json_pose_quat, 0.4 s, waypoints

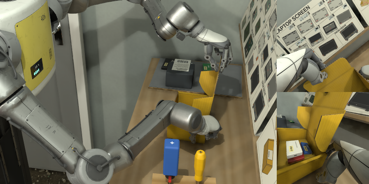R 640 151 37, -12 32 -94, 82 57 9, 55, tips 13 16 134, 26 86 135, 6 87 135, -11 44 71. L 681 259 265, 22 -2 -98, -97 8 -22, 0, tips 17 -40 133, 25 -53 135, 5 -54 133, -11 -44 67. Base. Camera 612 -914 880, -16 83 -53, 98 18 -1
{"right": {"position": [0.640, 0.151, 0.037], "rotation": [0.129, -0.449, -0.876, -0.116], "gripper": 0.055, "thumb": [0.013, 0.016, 0.134], "index": [0.026, 0.086, 0.135], "middle": [0.006, 0.087, 0.135], "ring": [-0.011, 0.044, 0.071]}, "left": {"position": [0.681, 0.259, 0.265], "rotation": [0.074, -0.673, 0.731, -0.079], "gripper": 0.000, "thumb": [0.017, -0.040, 0.133], "index": [0.025, -0.053, 0.135], "middle": [0.005, -0.054, 0.133], "ring": [-0.011, -0.044, 0.067]}, "base": [0.000, 0.000, 0.000]}

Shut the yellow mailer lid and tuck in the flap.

{"right": {"position": [0.639, 0.151, 0.037], "rotation": [0.129, -0.449, -0.877, -0.116], "thumb": [0.013, 0.015, 0.134], "index": [0.025, 0.085, 0.136], "middle": [0.006, 0.086, 0.135]}, "left": {"position": [0.656, 0.261, 0.263], "rotation": [0.126, -0.666, 0.723, -0.136], "thumb": [0.021, -0.077, 0.114], "index": [0.019, -0.031, 0.124], "middle": [0.005, -0.040, 0.124], "ring": [-0.011, -0.045, 0.063]}}
